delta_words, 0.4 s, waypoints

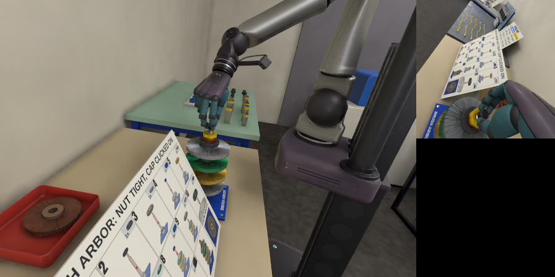R 36 221 583, 0 100 0, -47 0 -88, 11, tips 15 34 124, 23 60 125, 5 60 124, -10 43 56, -22 42 51. Base. Camera 478, 5 41 91, 99 -11 0

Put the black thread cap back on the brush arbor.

R left 1 down 3 away 1 close 11t501515495i498491497m501493498r500500500l500500500 B500500500
